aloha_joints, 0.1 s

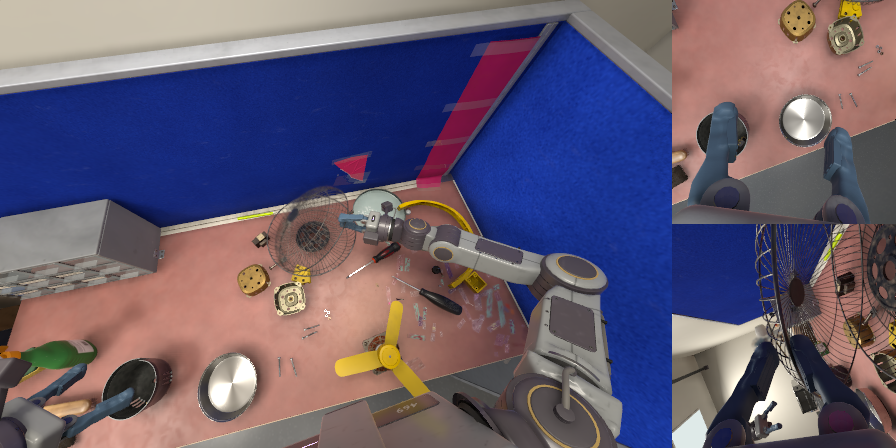R joints 58 61 94 108 -4 -9 160, 454 -112 206, 54 82 -18, -16 -11 -98, 10. L joints 164 -13 -77 140 -60 -40 107, 241 342 342, 36 -22 -91, -62 -78 -5, 72. Torso joints 481. Base. Head -17 66. Camera 217 -17 751, 39 -12 -91, -29 -96 0
[2.862, -0.223, -1.347, 2.439, -1.052, -0.700, 1.870, 1.00, 1.015, 1.065, 1.645, 1.880, -0.068, -0.162, 2.796, 0.14, 0.481, 0.000, 0.000, 0.000, -0.292, 1.149]

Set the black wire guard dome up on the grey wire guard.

[2.862, -0.223, -1.346, 2.438, -1.053, -0.700, 1.872, 1.00, 1.103, 1.054, 1.623, 1.828, 0.102, -0.178, 2.817, 0.41, 0.481, 0.000, 0.000, 0.000, -0.291, 1.149]
